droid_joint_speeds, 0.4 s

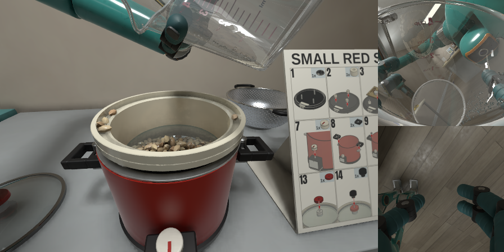R joints 100 89 -74 100 105 -99 120, 437 -380 310, -1 -5 -100, 7 -100 4, 40, tips 0 -29 146, 12 28 147, -12 28 146. L joints 68 81 -76 105 11 87 103, 304 171 330, -51 -83 23, -61 16 -77, 102, tips 0 61 146, 12 -58 147, -12 -58 147. Torso joints 474. Base. Head 46 29. Camera 171 65 272, 61 63 -48, 72 -70 0

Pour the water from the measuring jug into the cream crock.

[0.00, 0.00, 0.00, 0.00, 0.00, 0.00, 0.00, 0.68, 0.000, 0.000, 0.000, 0.000, 0.000, 0.000, 0.000, 0.000, 0.000, 0.28, 0.56, -0.12, 0.25, -0.34, -0.13, 1.04, 0.31, 0.000, 0.000, 0.000, 0.000, 0.000, 0.000, 0.000, 0.000, 0.000, 0.000, 0.000, 0.000, 0.000, 0.00, 0.00]
